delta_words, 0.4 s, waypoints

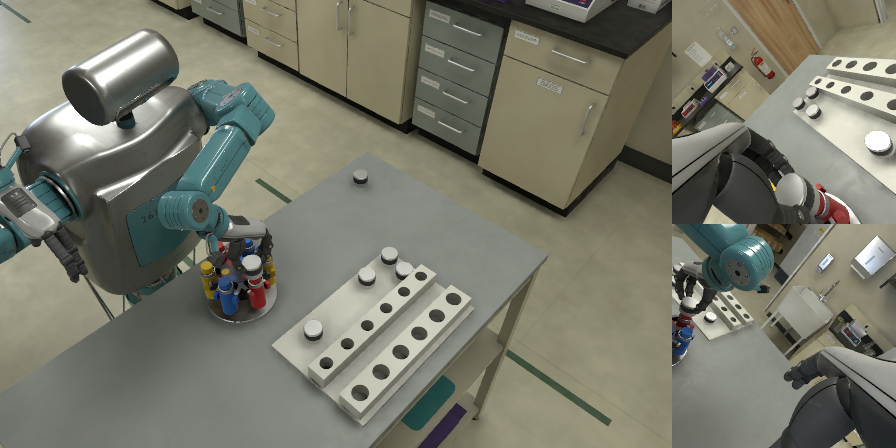R -463 694 626, 0 100 0, 82 0 -57, 96, tips 15 -12 123, 21 106 124, 4 106 125. L -165 845 747, 0 100 -1, -75 -1 -67, 32, tips 15 -22 124, 21 -69 125, 4 -69 125. Base. Camera 1016, 0 70 71, 100 -1 0

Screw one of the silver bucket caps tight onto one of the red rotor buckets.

R right 0 ccw 1t500500500i500500500 L right 2 down 11 tipaway 0 close 15t502483496i499513497m500506498 B500500500
